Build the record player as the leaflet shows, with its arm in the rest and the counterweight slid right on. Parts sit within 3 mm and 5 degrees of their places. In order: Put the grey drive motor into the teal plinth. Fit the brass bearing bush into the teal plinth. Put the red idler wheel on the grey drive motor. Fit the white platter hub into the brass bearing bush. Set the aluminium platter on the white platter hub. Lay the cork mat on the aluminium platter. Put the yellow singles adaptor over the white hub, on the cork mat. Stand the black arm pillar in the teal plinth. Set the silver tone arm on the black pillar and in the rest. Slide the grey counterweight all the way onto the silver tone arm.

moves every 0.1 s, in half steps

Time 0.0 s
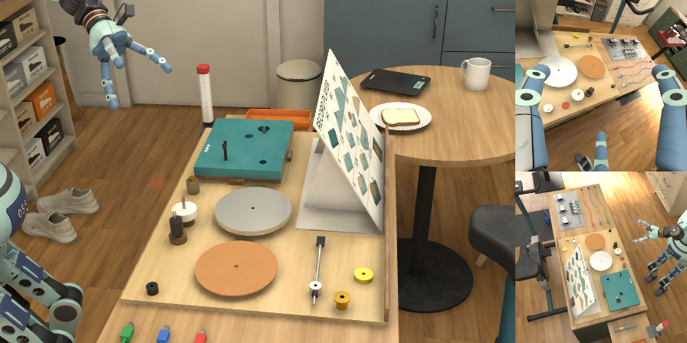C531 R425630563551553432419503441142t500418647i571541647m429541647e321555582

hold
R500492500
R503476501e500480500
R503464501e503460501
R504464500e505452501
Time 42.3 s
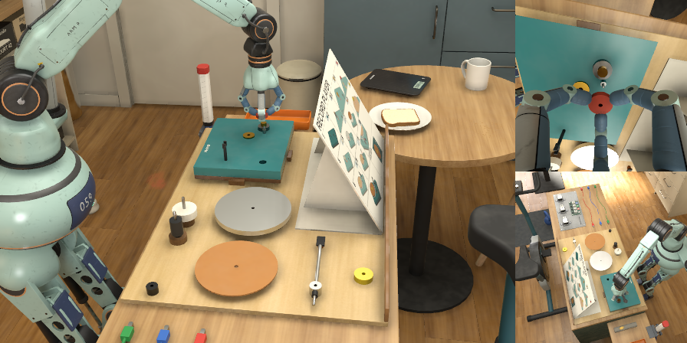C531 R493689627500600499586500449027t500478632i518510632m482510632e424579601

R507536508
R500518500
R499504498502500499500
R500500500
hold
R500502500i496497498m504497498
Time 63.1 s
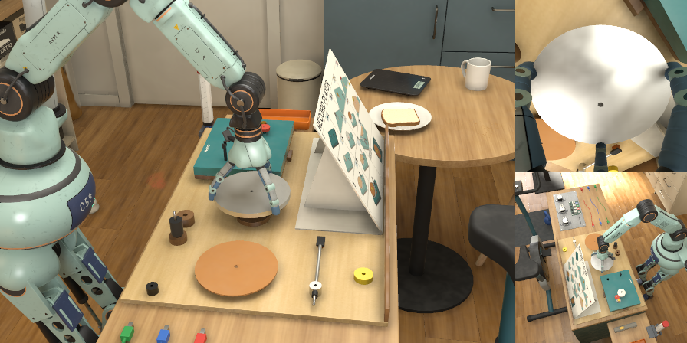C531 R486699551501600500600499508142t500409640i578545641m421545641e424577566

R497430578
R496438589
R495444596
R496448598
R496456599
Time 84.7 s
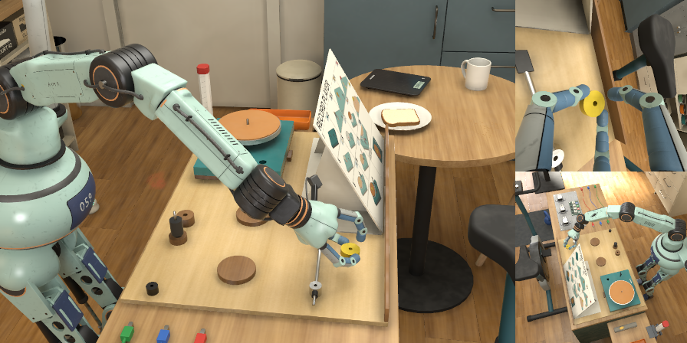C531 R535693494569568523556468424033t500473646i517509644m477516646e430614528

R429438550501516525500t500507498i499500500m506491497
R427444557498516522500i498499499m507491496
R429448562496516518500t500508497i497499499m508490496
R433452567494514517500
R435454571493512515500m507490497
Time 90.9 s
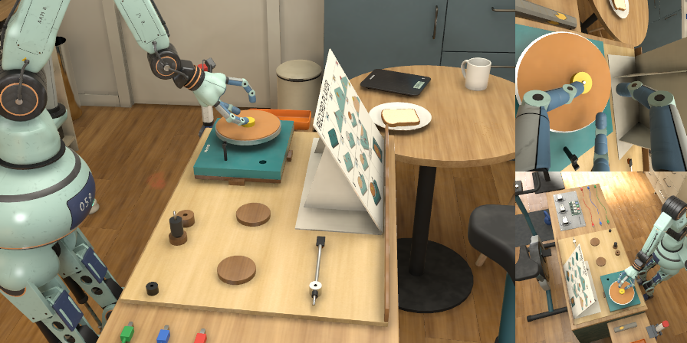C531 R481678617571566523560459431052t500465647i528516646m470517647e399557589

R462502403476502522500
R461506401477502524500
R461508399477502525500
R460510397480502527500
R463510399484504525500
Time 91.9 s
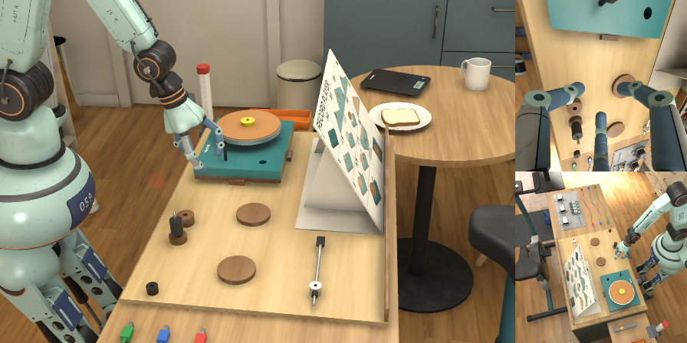C531 R457682560531595495576473441052t500466647i529517647m471517647e388552574

R461510393498506529500
R462510397502506529500
R463510399504506528500
R467510405505506524500
R471510417507506519500
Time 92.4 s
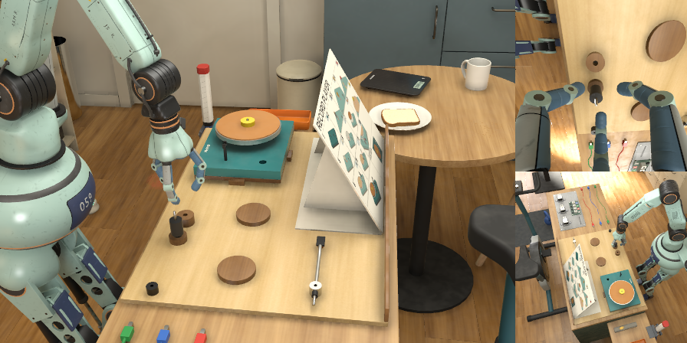C531 R446684533506600498577494437052t500466647i529517647m471517647e394556564

R482506451505504513500
R494502485
hold
hold
R502524499t500505500i496497500m505497500
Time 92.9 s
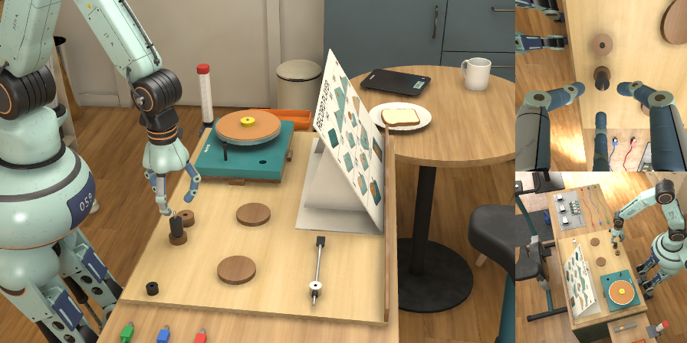C531 R444685527500600500576500435052t500466647i529517647m471517647e396558560

R503548501
R503548501t500505500i496497500m505497500
R501540502i498499500m502499500
R499534503t500504499i495497498m505497498
R500528500t500503500i497499500m502499500
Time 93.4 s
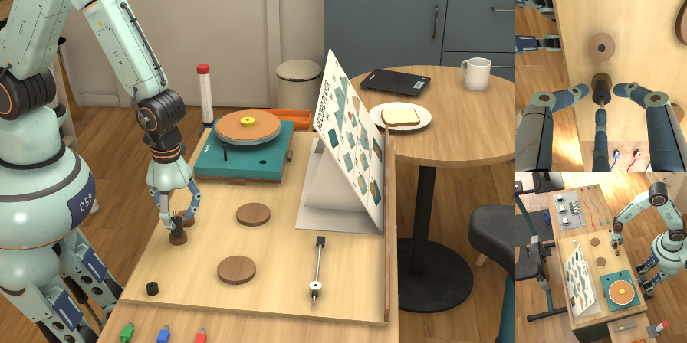C531 R444696527500600500576500435039t500472646i524514646m476514647e403563556

R500516500t500503499i496498499m505497498
Rt500499501i501501501m499501501
Rt500500501i500500501m499500500
hold
Rt500505500i496498500m504498500
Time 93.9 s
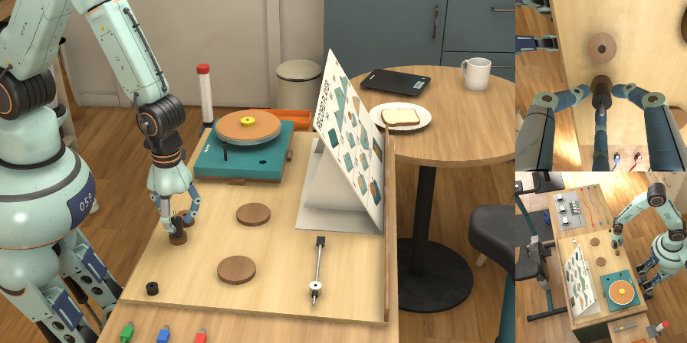C531 R444698527500600500576500435035t500474647i522513647m478512646e404564555

Rt500506500i495497500
Rt500506500i495497500
Rt500506500i495497500m504498500
Rt500506499i499500499m501499500
Rt500503498i496498498m503498498
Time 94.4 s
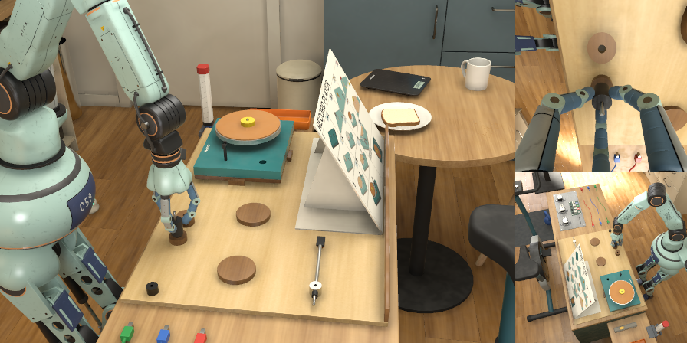C531 R444698527500600500576500435025t500481647i518510647m481511647e404564555

Rt500506496i490494495m509495495
Rt500510495i485491492m514492493
R500496500i485491492
R503474501i486492493
R505452507
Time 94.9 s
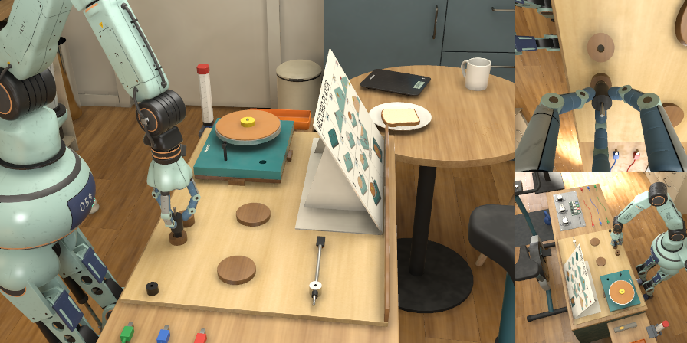C531 R444695527500600500576500435022t500482646i517510646m482510646e403562556

R518448525
R536454546
R552468566
R561478578
R563484583
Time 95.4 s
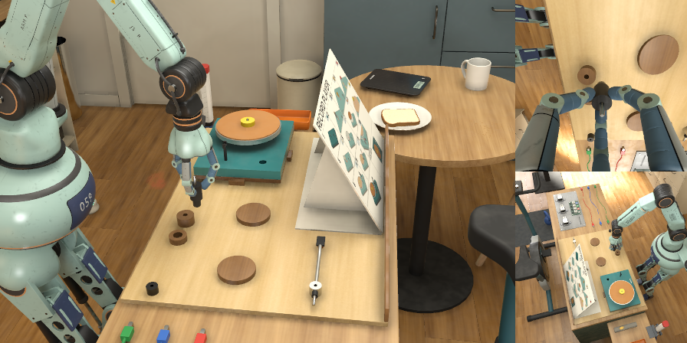C531 R457685543500600499576500435022t500482646i517510646m482510646e401559565

R566486586
R566488586
R565488585
R566488586
R565488585
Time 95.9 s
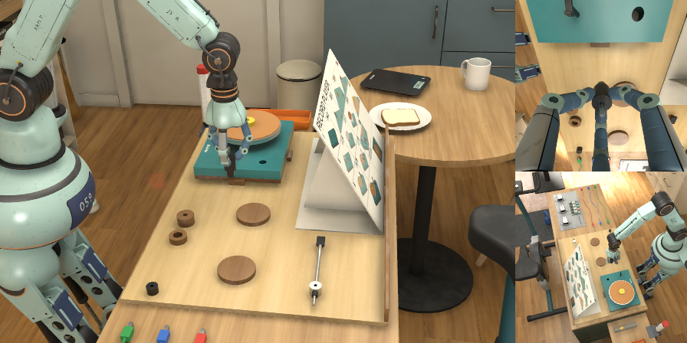C531 R475681567500600499576500435022t500482646i517510646m482510646e408562574

R565488583m514494494
R562490582
R556496575
R550506565
R536522544
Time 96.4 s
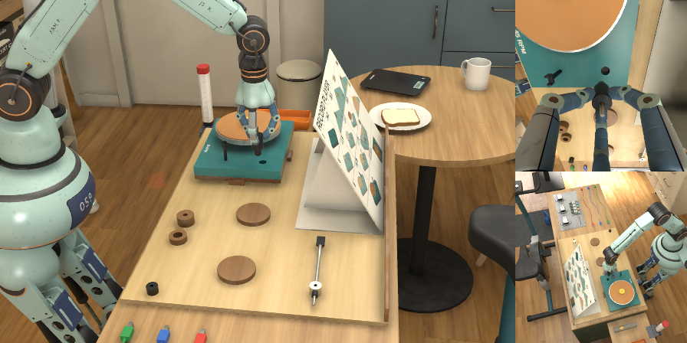C531 R489680586500600499576500435022t500482646i517510646m483510646e418569582

R520534525
R507524508
R501508502
hold
hold
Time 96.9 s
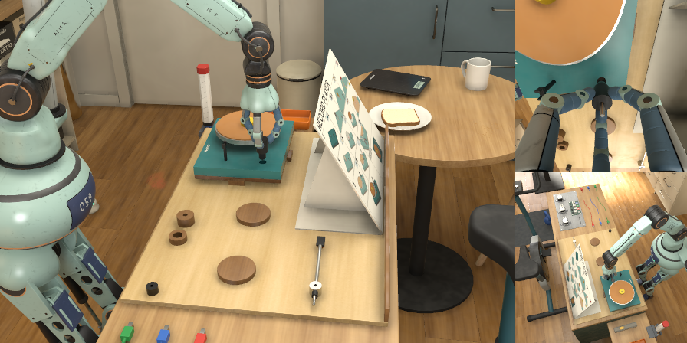C531 R492685589500600500576500435022t500482646i517510646m483510646e421572584

R501504502499500498500
R499508503i485493493
R499512503
R500514500
R500514500
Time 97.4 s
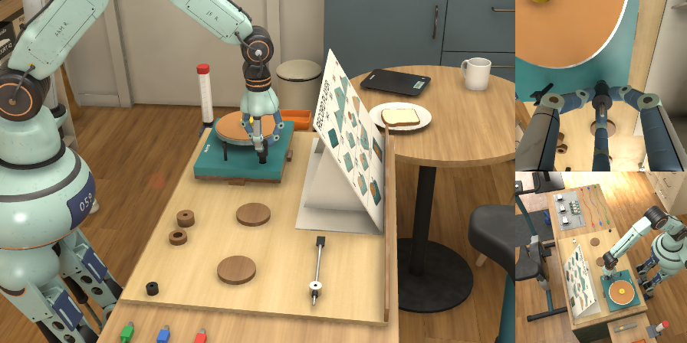C531 R492688589501600500576499435022t500482646i517510646m483510646e422573584

R500516500
R500516500
R500516500
R500516500
R500516500
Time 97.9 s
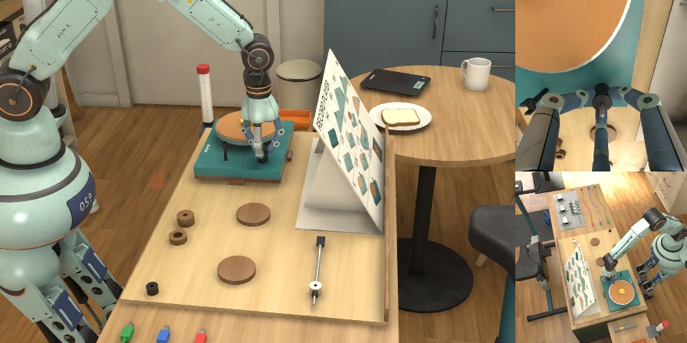C531 R492693590501600500576499435022t500482646i517510646m483510646e424575584

R500510500
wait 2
Rt500507497i488495495m511495495
R500500500t500502499i496498498m504498498
Rt500499500i501500500m499501500
R500496500t500497500i503502500m497502500
R500472500t500496500i504502500m496502500
R500448496
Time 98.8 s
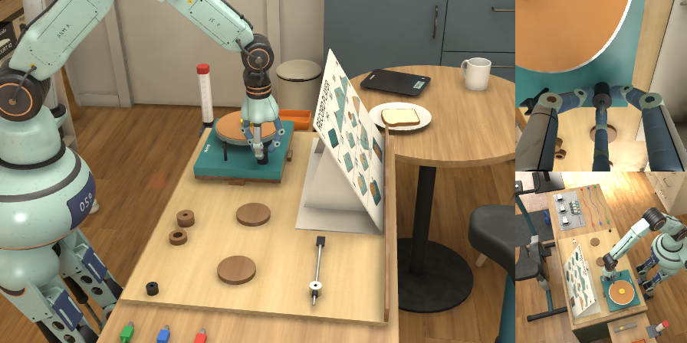C531 R492691590501600500576499435028t500479646i520511647m480512646e423574584

R499442479500498500500t500497500m499500500
R497454456501496502500t500497500
R498472430501496504500
R496492410502494506500
R497504399502494506500
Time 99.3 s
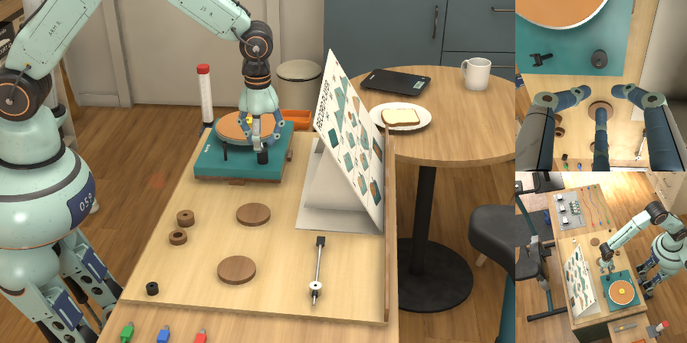C531 R491680578499600500578501437033t500475646i522512647m479512646e419571577

R496508397501494504500
R495510395501492502500
R497512393500492500500
R502514397500492500500
R509514397501490497500
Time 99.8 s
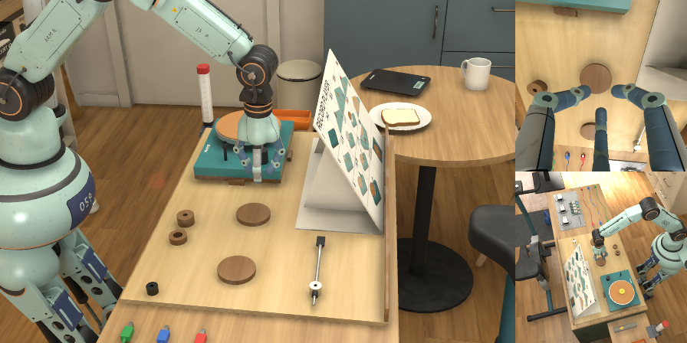C531 R490683546497600502583504444033t500475646i522512647m479512646e421575564

R516516398500488496500
R524518397500486494500
R532518403497484492500
R540520406497482491500
R548522410496480489500
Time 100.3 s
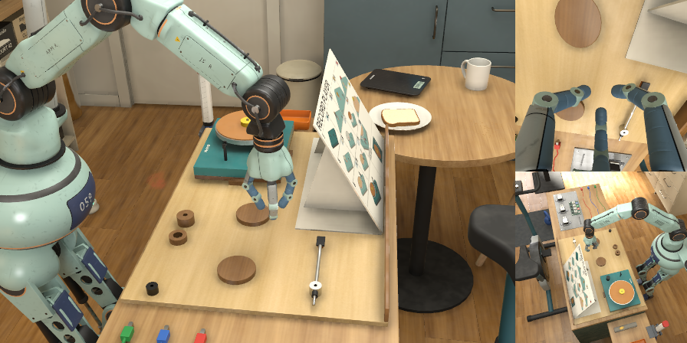C531 R498688518502600502590499456033t500475646i522512647m479512646e427586550

R554524416495480487500
R561524418493478486500
R565524421492476484500
R562522430489478483500
R553520442490482484500
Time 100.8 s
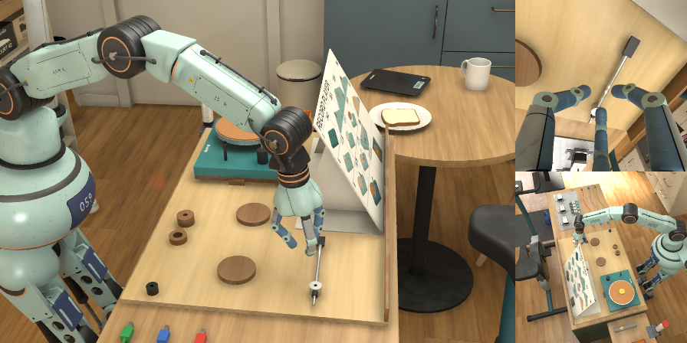C531 R514694496515599498596485476033t500475646i522512647m479512646e433606539

R532512465494488489500
R513504489
hold
hold
R503520501498498501500i499500500m499501500
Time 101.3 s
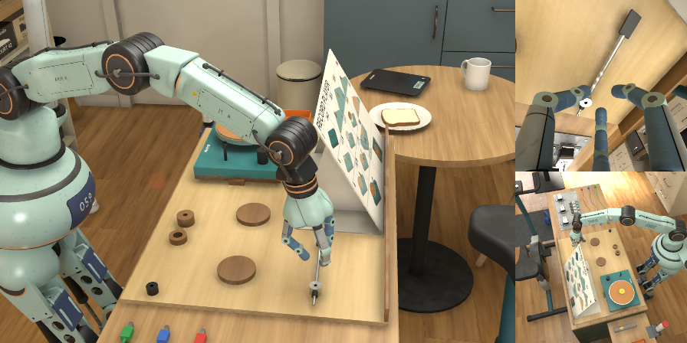C531 R518696491519598496596481482033t500475646i522512647m479512646e434611537

R504538500500496500500t500503499i495497498m504498499
R504542500500496500500t500502500i498499500m501499500
R503536501t500503499i496497498m504498499
R501528502500498500500t500499501i501501501m499501501
R500522500t500503499i496498499m504498499
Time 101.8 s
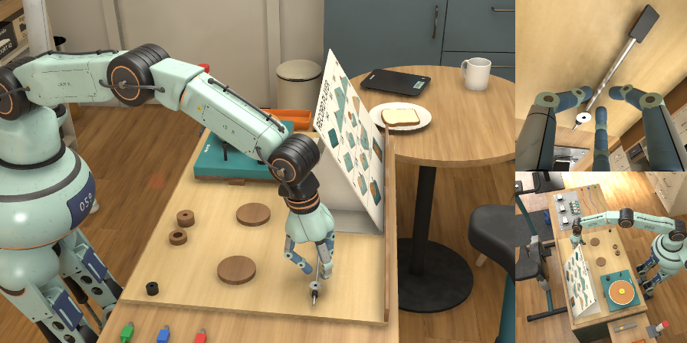C531 R519705491519598497597481485027t500477646i518510645m481511646e436617536

R500514500t500499501i501501501m499500501
R500504500i502501501m499500501
Rm498501501
hold
Rt500504500i496498500m504498500
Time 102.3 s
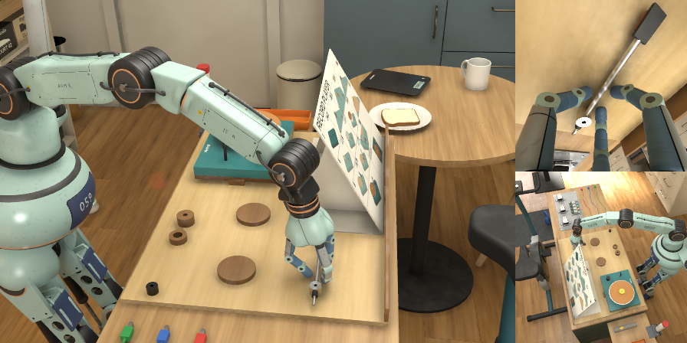C531 R519707491519598497597481485029t500478646i520511647m481511647e436618536

R497500499
Rt500505500i495497500m504498500
R499500498t500505500i495497500m505497500
Rt500504500i496497500
Rt500505500i495497500m505497500
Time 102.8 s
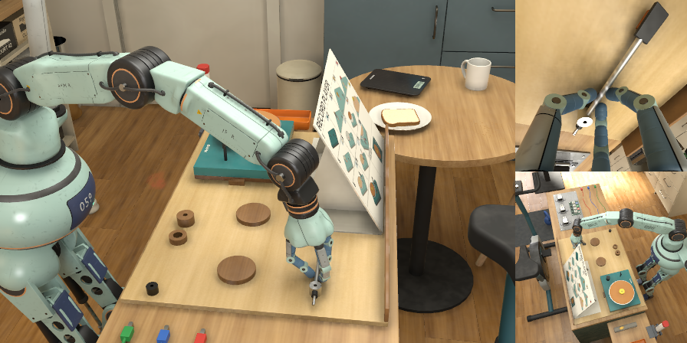C531 R518707491519598497597481485015t500484646i514508647m486508647e436618536

Rt500505500i495497500m505497500
Rt500499500i495497500m505497500
R498496501i494496499m500500499
R491474505501498502500t500499499i494496499
R480452514501494504500t500502499i497498499m502498499
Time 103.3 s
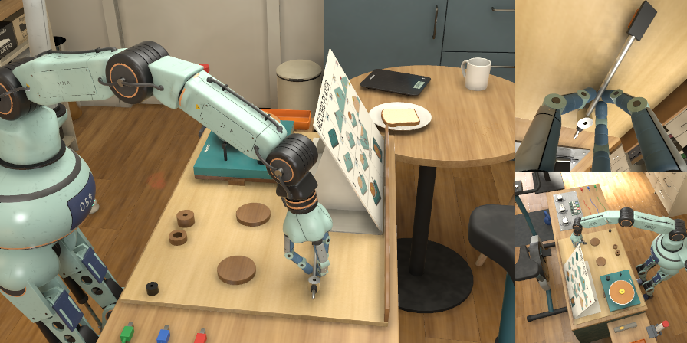C531 R517703492518598497597482486009t500483647i507505647m489507646e435616536

R457452533503486509500t500509497i493495495m510494496
R437460549505478513500t500514494i487491490m517490491
R429468562506472515500t500517492i483489487m519489488
R431474572505470513500m517489488
R438476580504468511500m517489488
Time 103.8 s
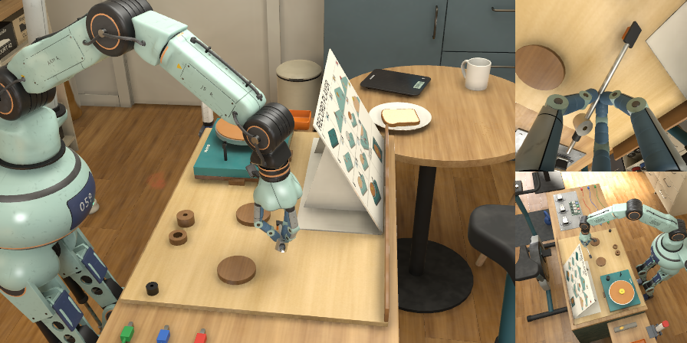C531 R500694508508600503599492509002t500486647i505504645m494505646e429594543

R446474586506464511500
R457476586505462509500
R466478587504462505500
R474478586503464503500
R479478587503464501500
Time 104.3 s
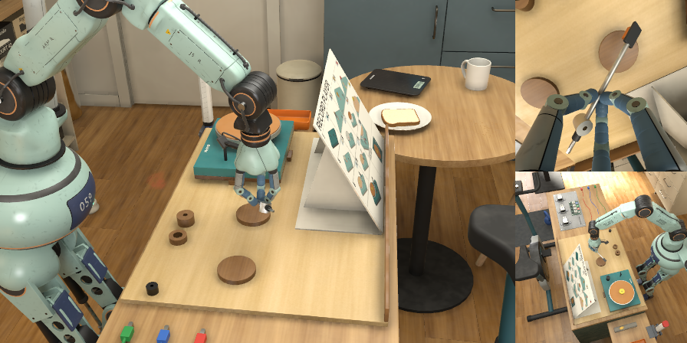C531 R490687532501600508591496542002t500486647i505504645m494505646e422579555

R482478585503462501500
R487478586502462499500
R488480583504464499500
R488480583504464499500
R487478581501464497500
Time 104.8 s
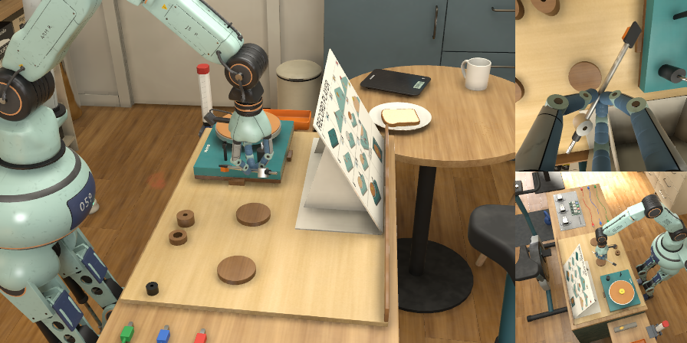C531 R486682556500600509570494571002t500486647i505504645m494505646e417571566

R487478581500462496500
R487480581502462495500
R489482579503464497500
R489482579502464495500
R489484574502464495500
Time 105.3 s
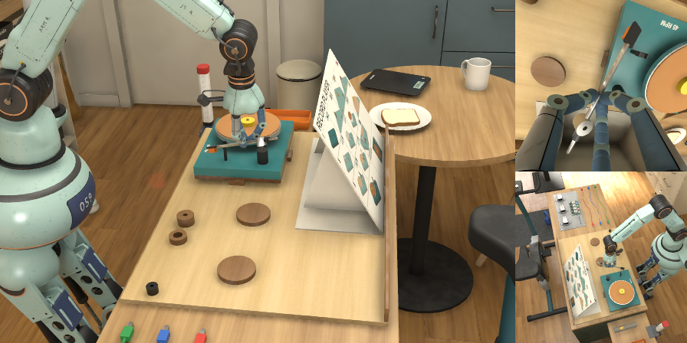C531 R483676578501599510540490591002t500486647i505504645m494505646e412565575

R489488574502464495500
R488498571502466495500
R492514552502476495500
R497528531501486497500
R500522511502494499500
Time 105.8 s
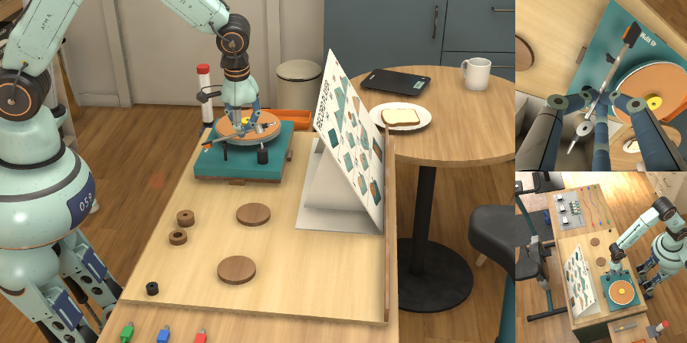C531 R481679592502599511518489598002t500486647i505504645m494505646e410564581

R501508502
hold
hold
R500500500504498505500
R502500499510496511500
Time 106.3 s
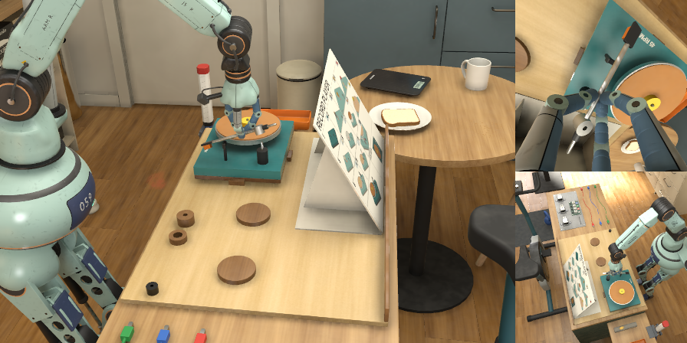C531 R481680592501599513517487598002t500486647i505504645m494505646e412564581

R505498496516494515500
R505498496518494519500
R504500499518492521500
R504500499520492520500
R505500496520494520500
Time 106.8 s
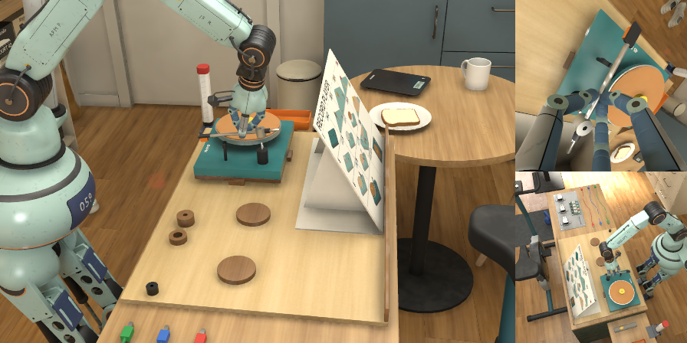C531 R481679592481593530514472595002t500486647i505504645m494505646e420571577

R505500496518494519500
R504500499514494516500
R502498499513496512500
R500500500509496507500
R500500500
